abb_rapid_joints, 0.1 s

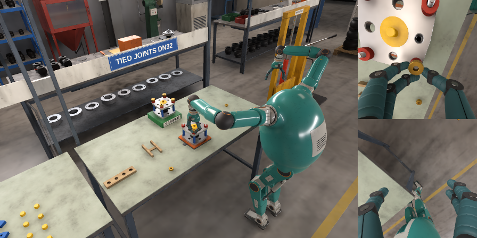R joints 30 123 -3 111 123 -87 156, 366 -411 221, 0 0 -100, -66 -75 1, 121, tips 0 -70 145, 12 68 146, -12 68 147. L joints 86 115 -70 110 -72 83 -154, 373 489 138, 1 1 -100, -99 -17 -1, 12, tips 0 16 144, 12 -23 147, -12 -2 141. Torso joints 440. Base. Camera -565 1326 1111, 65 -50 -57, -63 -77 -5
T_ROB_R: MoveAbsJ [30.1,122.6,-2.9,110.9,122.5,-87.3,155.9], vmax, fine, tool0;
T_ROB_R: g_MoveTo 120.8;
T_ROB_R: Set_thumb [0.0,-69.8,145.1];
T_ROB_R: Set_index [11.5,68.5,146.4];
T_ROB_R: Set_middle [-11.5,67.9,146.5];
T_ROB_L: MoveAbsJ [85.9,115.2,-69.9,109.7,-72.4,82.7,-153.8], vmax, fine, tool0;
T_ROB_L: g_MoveTo 11.7;
T_ROB_L: Set_thumb [0.0,16.2,143.9];
T_ROB_L: Set_index [11.5,-23.1,147.1];
T_ROB_L: Set_middle [-11.5,-2.0,141.4];
Set_torso [439.9];
Set_base [0.0,0.0,0.0];

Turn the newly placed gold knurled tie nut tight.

T_ROB_R: MoveAbsJ [30.2,122.5,-3.1,110.7,122.5,-87.3,155.8], vmax, fine, tool0;
T_ROB_R: g_MoveTo 120.4;
T_ROB_R: Set_thumb [0.0,-69.4,145.2];
T_ROB_R: Set_index [11.5,67.7,146.6];
T_ROB_R: Set_middle [-11.5,67.6,146.6];
T_ROB_L: MoveAbsJ [86.0,114.6,-69.7,109.9,-72.3,83.0,-153.7], vmax, fine, tool0;
T_ROB_L: g_MoveTo 16.3;
T_ROB_L: Set_thumb [0.0,19.2,144.0];
T_ROB_L: Set_index [11.5,-26.1,147.1];
T_ROB_L: Set_middle [-11.5,-6.0,141.4];
Set_base [0.1,0.0,0.0];
